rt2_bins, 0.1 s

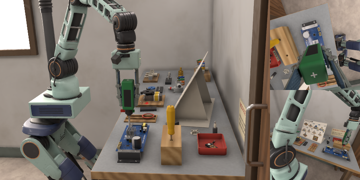R 401 -330 201, -1 0 -100, -100 -1 1, 41. Base. Camera 612 -1420 556, -16 95 -28, 99 15 -5

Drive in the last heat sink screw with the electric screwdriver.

0 128 128 128 128 128 128 197 128 128 128
